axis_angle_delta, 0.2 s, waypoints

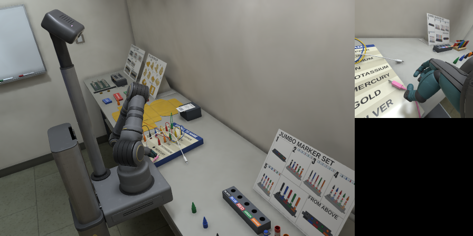R 218 285 86, 44 32 -84, 60 -80 0, 13, tips 14 22 91, 14 57 92, 5 37 62. Base. Camera -123 -1073 981, 32 84 -45, 90 -42 -14

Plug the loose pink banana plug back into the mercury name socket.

position: 1.0 0.8 -1.0; rotation: 0.04 -0.49 -0.87 0.4; gripper: 1.4; thumb: 0.0 0.0 0.0; index: -0.1 0.0 0.0; middle: 0.0 0.0 0.0
base: 0.0 0.0 0.0
